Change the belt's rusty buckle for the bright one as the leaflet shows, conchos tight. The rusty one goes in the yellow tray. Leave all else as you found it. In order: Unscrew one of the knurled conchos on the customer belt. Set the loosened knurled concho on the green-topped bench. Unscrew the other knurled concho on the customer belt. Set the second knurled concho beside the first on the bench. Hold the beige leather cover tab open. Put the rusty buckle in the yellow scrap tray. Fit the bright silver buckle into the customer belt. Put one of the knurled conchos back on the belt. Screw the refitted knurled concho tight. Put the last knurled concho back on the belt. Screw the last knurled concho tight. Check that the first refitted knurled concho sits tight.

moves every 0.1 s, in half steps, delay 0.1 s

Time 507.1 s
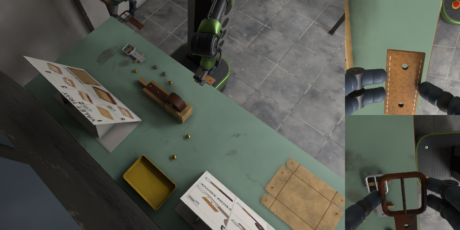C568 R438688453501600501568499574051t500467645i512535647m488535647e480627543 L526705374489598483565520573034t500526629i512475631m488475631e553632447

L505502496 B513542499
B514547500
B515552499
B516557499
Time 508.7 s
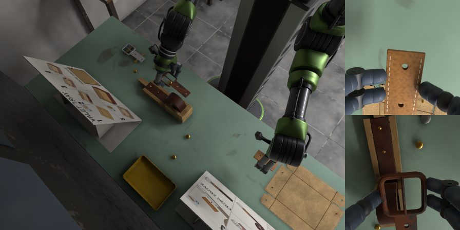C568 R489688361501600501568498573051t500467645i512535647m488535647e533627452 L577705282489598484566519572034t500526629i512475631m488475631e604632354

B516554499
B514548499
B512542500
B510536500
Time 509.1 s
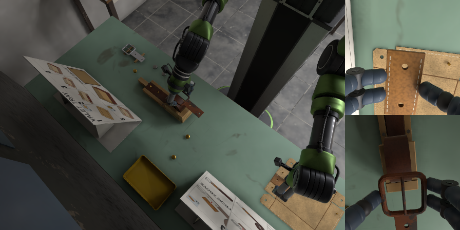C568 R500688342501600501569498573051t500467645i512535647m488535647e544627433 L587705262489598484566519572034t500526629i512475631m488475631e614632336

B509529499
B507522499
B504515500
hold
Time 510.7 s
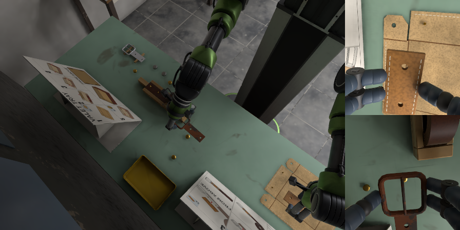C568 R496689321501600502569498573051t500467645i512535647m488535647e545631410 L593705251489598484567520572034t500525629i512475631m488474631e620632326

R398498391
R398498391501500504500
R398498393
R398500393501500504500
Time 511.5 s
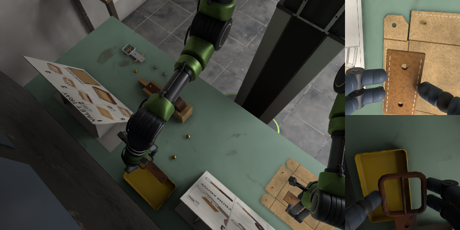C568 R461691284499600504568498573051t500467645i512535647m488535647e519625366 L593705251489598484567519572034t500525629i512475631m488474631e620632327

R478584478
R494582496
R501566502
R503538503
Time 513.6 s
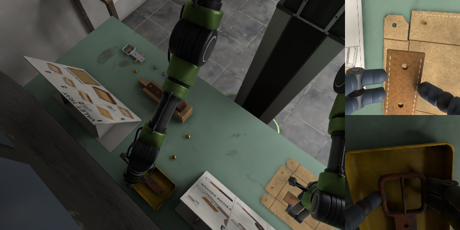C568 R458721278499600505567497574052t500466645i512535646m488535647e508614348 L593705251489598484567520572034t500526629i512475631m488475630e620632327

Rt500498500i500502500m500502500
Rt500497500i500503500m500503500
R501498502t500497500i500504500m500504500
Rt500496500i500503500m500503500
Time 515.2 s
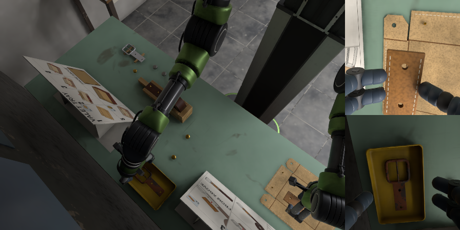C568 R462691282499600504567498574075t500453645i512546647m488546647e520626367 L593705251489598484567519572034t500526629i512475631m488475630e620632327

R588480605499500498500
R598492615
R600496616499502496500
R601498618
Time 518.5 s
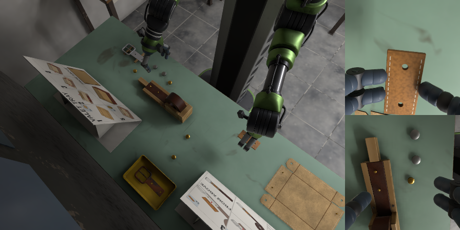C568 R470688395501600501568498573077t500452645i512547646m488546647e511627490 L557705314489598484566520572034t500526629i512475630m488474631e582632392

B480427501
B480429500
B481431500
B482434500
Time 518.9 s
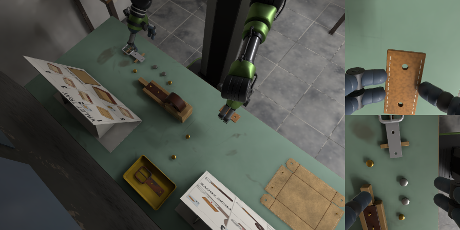C568 R455688421501600501568498573077t500452645i512547646m488546647e496627517 L542705341489598484566520572034t500526629i512475630m488474631e567632419

B483438500
B484443500
B486448500
B488453500
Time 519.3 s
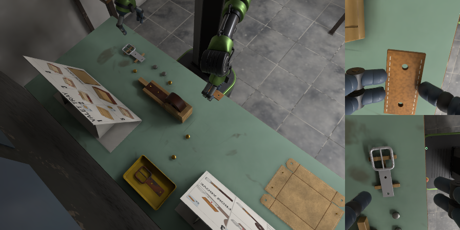C568 R442688444501600501568498573077t500452645i512547646m488546647e484627538 L529705363489598483566520572034t500526629i512475630m488474631e554632440

B489460500
B490467501
B492474500
B495481500
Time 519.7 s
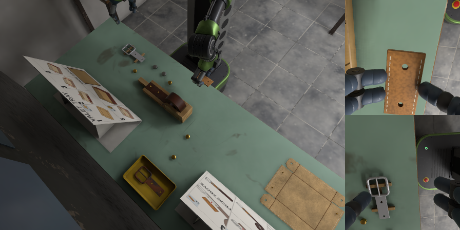C568 R433688458501600501568498573077t500452645i512547646m488546647e476627551 L521705378489598483566520572034t500526629i512475630m488474631e547632453

B497488500
hold
hold
Lt500497499i500503499m500503499
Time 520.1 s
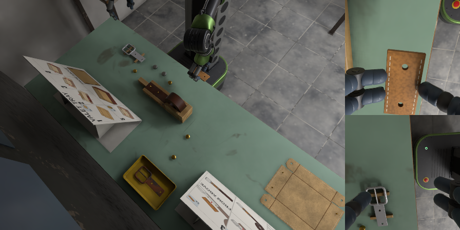C568 R431688462501600501568498573077t500452645i512547646m488546647e474627554 L519705381489598483566520572034t500526629i512475630m488474631e545632456

hold
hold
hold
R500512487
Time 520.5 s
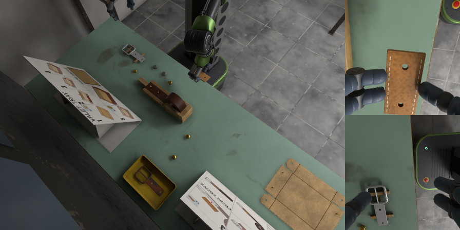C568 R432688461501600502568498573077t500452645i512547646m488546647e475627554 L519705381489598484566520572034t500526629i512475630m488475631e545632456

R502528468
R502554436
R502574413500498500500
R503588396
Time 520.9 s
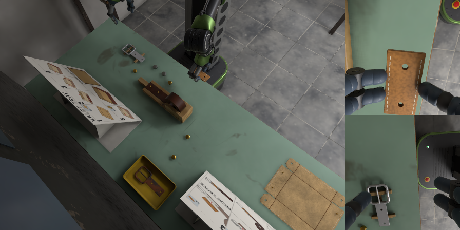C568 R431693455501600502568498573077t500452645i512547646m488546647e470629546 L519705381489598484566520572034t500526629i512475630m488475631e545632456

R504590393
R503578408
R502558430497498499500
R503534459
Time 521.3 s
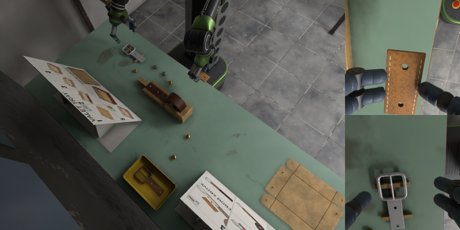C568 R432707439501600502567498574077t500452645i512547646m488546647e465632531 L519705381489598484566519572034t500526629i512475630m488475631e545632456

hold
R501504497498500501500
R501500502
hold
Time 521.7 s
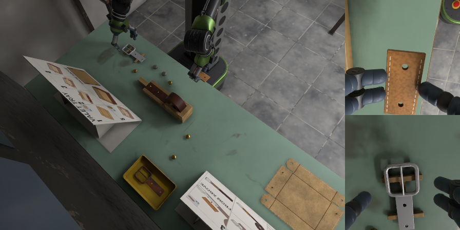C568 R432711435501600501567498575077t500452645i512547646m488546647e464632528 L519705381489598484566520572034t500526629i512475630m488475631e545632456

hold
R497508499t500501500i500499500
R497518497
R494534496
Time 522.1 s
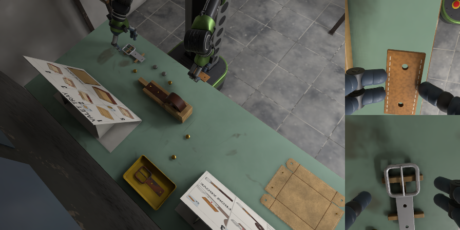C568 R432711435501600501567498575076t500453645i512546646m488546647e464632528 L519705381489598484566520572034t500526629i512475630m488475631e545632456

R494544496
R495548497
R497542497
R498530501
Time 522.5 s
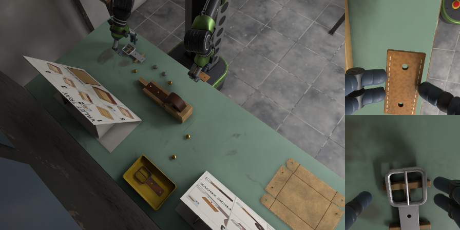C568 R431719434501600501567498574076t500453645i512546646m488546647e463632524 L519705381489598484566520572034t500526629i512475630m488475631e545632456

R501520502t500505500i500496500m500496500
R501510502t500506500i500495500m500495500
Ri500495500m500495500
Rt500505500i500495500m500495500
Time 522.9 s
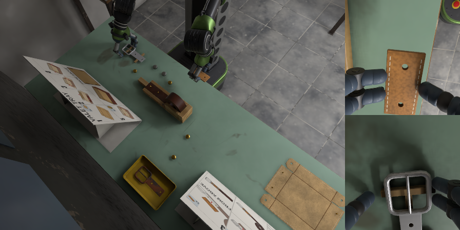C568 R431722434501600501567498575067t500458645i512543646m488543647e463632523 L519705381489598484566520572034t500526629i512475630m488475631e545632456

Rt500505500i500495500m500495500
Rt500505500i500495500m500495500
Rt500505500i500495500m500495500
Rt500505500i500495500m500495500
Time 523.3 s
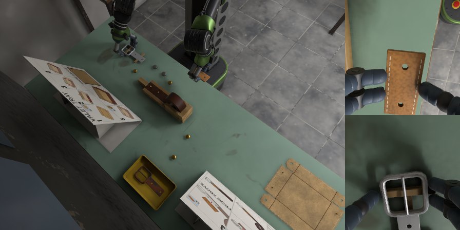C568 R430722434501600501567498575058t500464645i512539646m488538647e463632523 L519705381489598484566520572034t500526629i512475630m488475631e545632456

Rt500505500i500495500m500495500
Rt500500501i500495500m500500499
Rt500499500i500495500
Rt500505499i500497500m500496500
Rt500515497i500492499m500489499
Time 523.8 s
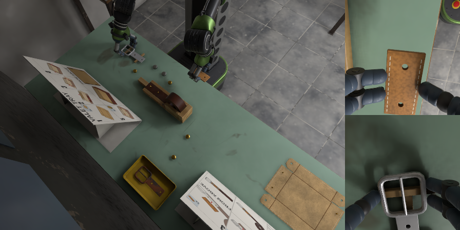C568 R430722434501600501567498575053t500466645i512536647m488536646e463632523 L519705381489598484566520572034t500526629i512475630m488475631e545632456

Rt500523494i500485497m500483498
Rt500523494i500483497m500482497
R503496501t500522493i500482496m500481496
R503492501
R504480499
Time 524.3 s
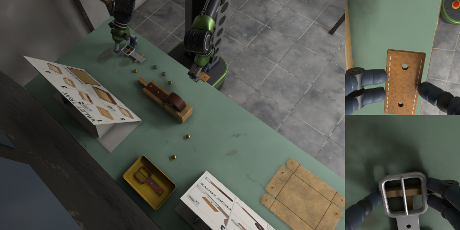C568 R431721434501600501567498575051t500468645i512536646m488536646e463632523 L519705381489598484566520572034t500526629i512475630m488475631e545632456

R506462492t500521494
R517450475
R530448452
R548458423499500498500
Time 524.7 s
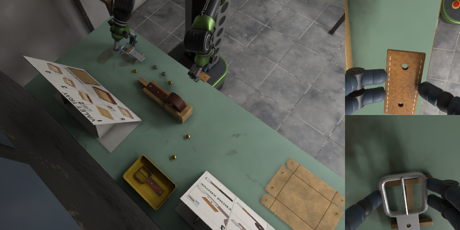C568 R433715430501600501567498575051t500468645i512536646m488536646e463632523 L519705381489598484566520572034t500526629i512475630m488475631e545632456

R561474399
R572488383499500496500
R576494375
R576496375497500497500 Li500502500m500504498
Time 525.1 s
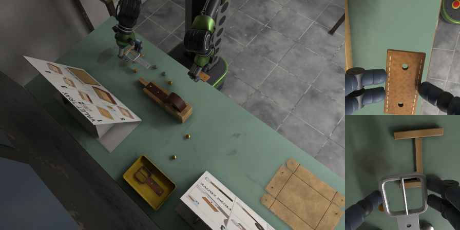C568 R443712412502600501567498574051t500468645i512536646m488536646e462631507 L519705381489598484566519572034t500526629i512475630m488475631e545632456

R572496383
R562496403
R547496427497500499500
R529496454
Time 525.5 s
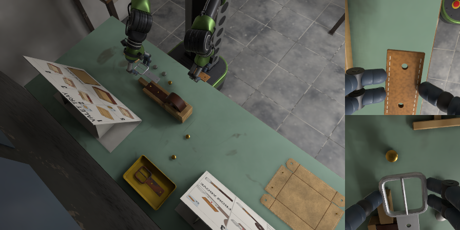C568 R453712395503600500567498574051t500468645i512536646m488536646e463625489 L519705381489598484566519572034t500526629i512475631m488475630e545632456

hold
hold
R501498502
R501498502
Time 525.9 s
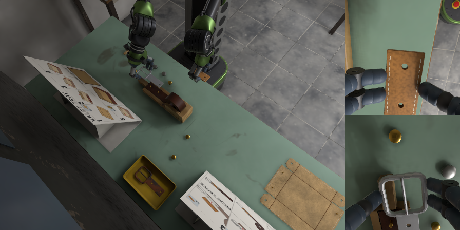C568 R455712392503600500567498575051t500468645i512536646m488536646e464624486 L519705381489598484566520572034t500526629i512475631m488475630e545632456

hold
R500498500
R498500488
R496504476499502498500
R493506467499504498500
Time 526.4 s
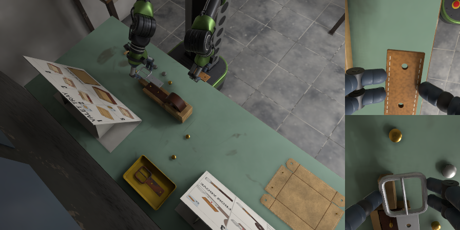C568 R455712391503600499567498575051t500468645i512536646m488536646e464623483 L519705381489598484566520572034t500526629i512475631m488475630e545632456

R492506465499506498500
R494504470
R496502480
R499502490500502500500
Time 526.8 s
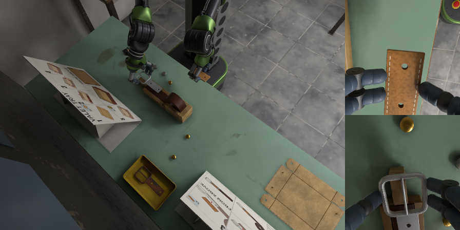C568 R454714385504600499569498573051t500468645i512536646m488536646e463618475 L519705381489598484566520572034t500526629i512475631m488475630e545632456

R499502498
R500504500
R501508502
R501510502
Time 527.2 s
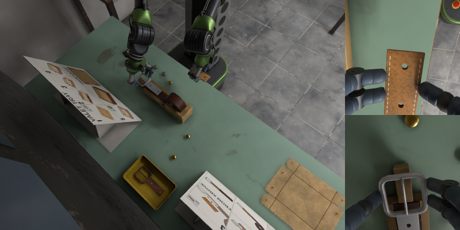C568 R454714384504600500569498572051t500468645i512536646m488536646e463616473 L519705381489598484566520572034t500526629i512475631m488475630e545632456

R501510502 Li500503498m500503499
R499512504
R499512504
hold
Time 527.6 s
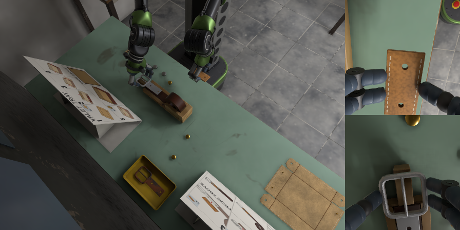C568 R454716384504600499569498572051t500468645i512536646m488536646e463615471 L519705381489598484566520572034t500526629i512475630m488475630e545632456

hold
hold
hold
R499498504
R501494504
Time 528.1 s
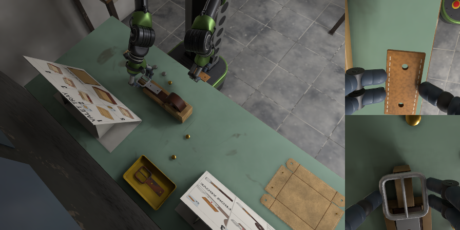C568 R454717384504600499569498572051t500468645i512536646m488536646e463615471 L519705381489598484566520572034t500526629i512475630m488475630e545632456

R501488504
R501480504
R502476512
R504476520
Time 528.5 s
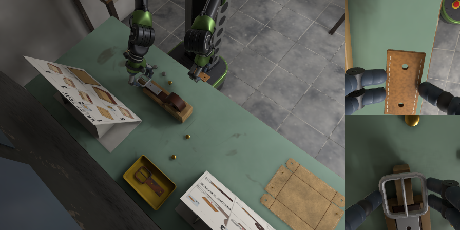C568 R454715384504600500569498572051t500468645i512536646m488536646e464617473 L519705381489598484566519572034t500526629i512475630m488475630e545632456

R509480533
R510484541
R509490539
R506492530
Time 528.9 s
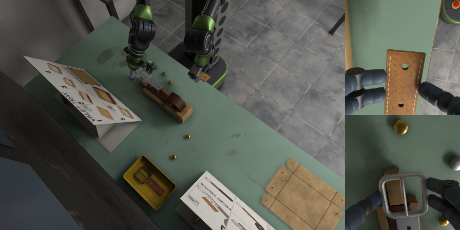C568 R455712390504600499569498572051t500468645i512536646m488536646e464622482 L519705381489598484566520572034t500526629i512475630m488475630e545632456

R504496520
hold
hold
hold
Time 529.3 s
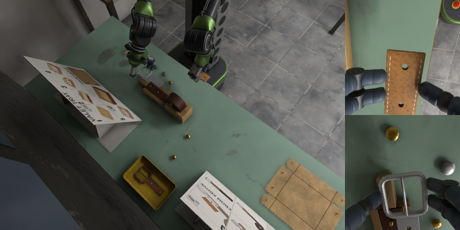C568 R456712392504600500569498572051t500468645i512536646m488536646e464623485 L519705381489598484566520572034t500526629i512475630m488475630e545632456

hold
R496500489503500503500
R492504477504500505500
R489506466505498509500
R488506464505498509500
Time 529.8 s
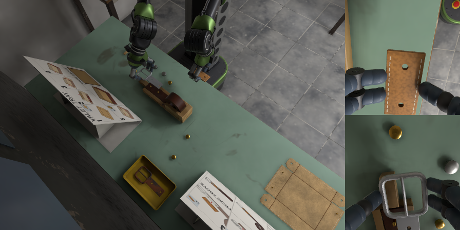C568 R455713389502600502569498572051t500468645i512536646m488536646e464620479 L519705381489598484566520572034t500526629i512475630m488475630e545632456

R492504471
R496502480502500506500
R497502492
R497502499
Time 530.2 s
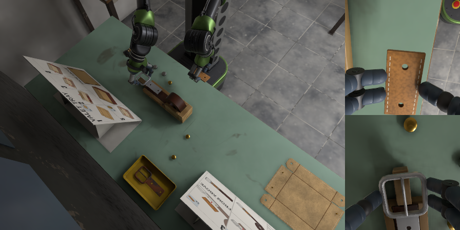C568 R454714384498600504569499573051t500468645i512536646m488536646e465615471 L519705380489598484566519572034t500526629i512475630m488475630e545632456

R499504503
R501506502
R501510502
R501512502
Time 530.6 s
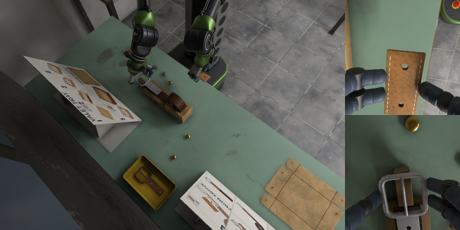C568 R454715384498600503569499573051t500468645i512536646m488536646e465614469 L519705381489598484566520572034t500526629i512475630m488475630e545632456

R499512504
R501510502
Li500502500
hold
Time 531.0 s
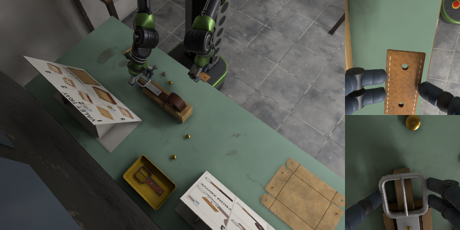C568 R453717384498600504569499573051t500468645i512536646m488536646e465612466 L519705381489598484566520572034t500526629i512475630m488475630e545632456

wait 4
Rt500520495m500480495
R499496503
hold
hold
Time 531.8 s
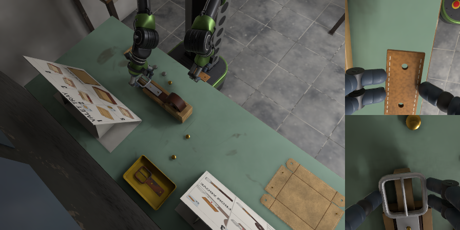C568 R453717384498600503569499573051t500467645i512535646m488536646e465612466 L519705381489598484566520572034t500526629i512475630m488475630e545632456

hold
R501500502t500516497i500486498m500485498
R501502502t500505499i500495499m500495499
Rt500499500i500501500m500501500
Rt500498500i500502500m500502500
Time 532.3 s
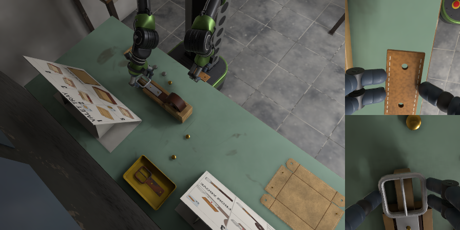C568 R453718384498600503569499573053t500466645i512536646m488537646e465611465 L519705381489598484566520572034t500526629i512475630m488475630e545632456

Rt500497500i500503500m500503500
R499498504t500497500i500504500m500504500
Rt500492500i500506500m500506500
Ri500504500m500503500
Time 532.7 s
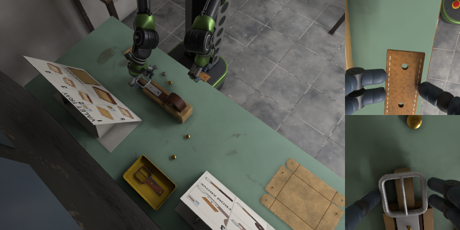C568 R453718384498600503569499573062t500462645i512540646m488541646e465611465 L519705381489598484566520572034t500526629i512475630m488475630e545632456

hold
hold
R499482504
R497464509 L497498503
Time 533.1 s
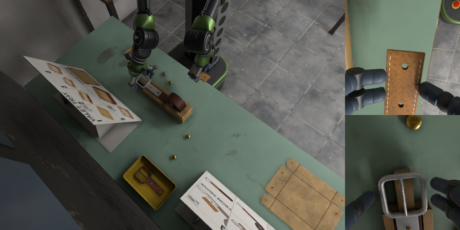C568 R453717384498600503569499572068t500457645i512542646m488542646e465611466 L519705381489598484566520572034t500526629i512475630m488475630e545632456

R487446530 L487500504
R476436554499500498500 L473502507502500499500
R460440587 L442508511i500503499m500502500
R448448610 L412514515
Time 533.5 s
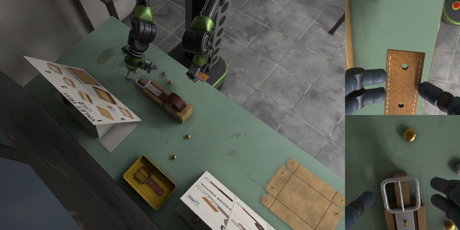C568 R450708391498600503569499572068t500457645i512542646m488542646e463622483 L516706381489598484566519573034t500526629i512475630m488475630e545632455

R440458628499500498500 L383520516503500501500
R435462634499500496500 L365522514504500501500
R434462636 L358522505508500499500
R436462636 L356522493511500496500
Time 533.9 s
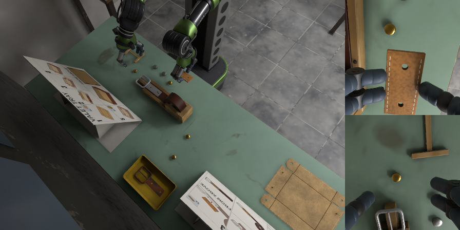C568 R441702411500600502569499572068t500457645i512542646m488542646e461631507 L496709383490599486566517573034t500526629i512475630m488475631e540632445

R435464634499500498500 L367522481515500493500
R438464630 L384522474519500487500
R447470613499500498500 L416518477517500488500
R460476587 L448514484514500491500
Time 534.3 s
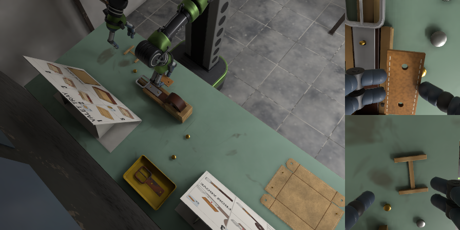C568 R431696432501600501569498573068t500457645i512542646m488542646e464632527 L476714380496600495567506574034t500526629i512475630m488475631e523628428

R476484554 L477508493507500496500
hold
R498496511
hold
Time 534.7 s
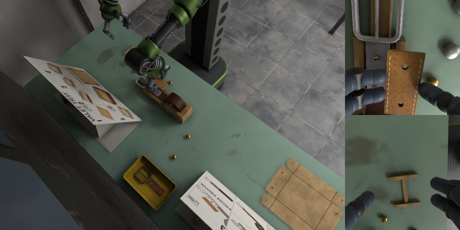C568 R428694438501600501569498573068t500457645i512542646m488542646e466632533 L473715379498600498567502574034t500526629i512475630m488475631e519626424

hold
hold
hold
L490502491
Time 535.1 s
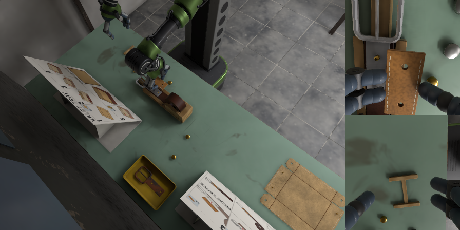C568 R427694438501600502569498572068t500457645i512542646m488542646e466632533 L473715379498600498567503574034t500526629i512475630m488475631e519626424

L481506481
L473508469
L472508467498498501500
L477504474
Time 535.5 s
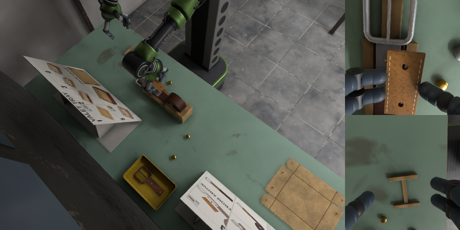C568 R427694439501600502569498572068t500457645i512542646m488542646e466632533 L469716375498600498567503574034t500526629i512475630m488475631e513623419

L484502484
L493502492
L499504498
L500506500
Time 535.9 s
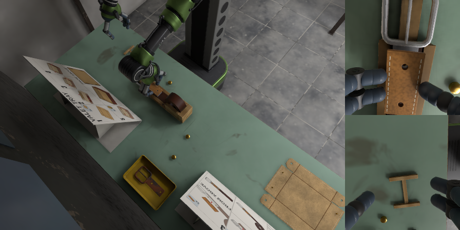C568 R427694438501600502569498572068t500457645i512542646m488542646e466632533 L467717373498600497566503575034t500526629i512475630m488475631e511621416

L501508502
L501512502
L501514502
L501512502
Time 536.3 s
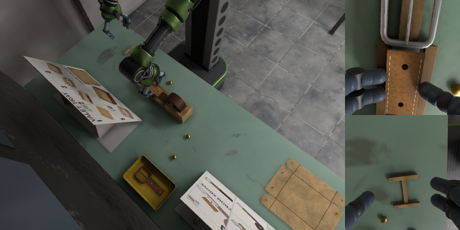C568 R427694438501600502569498573068t500457645i512542646m488542646e466632533 L467719373498600497566503575034t500526629i512475630m488475631e510620415

hold
hold
hold
hold
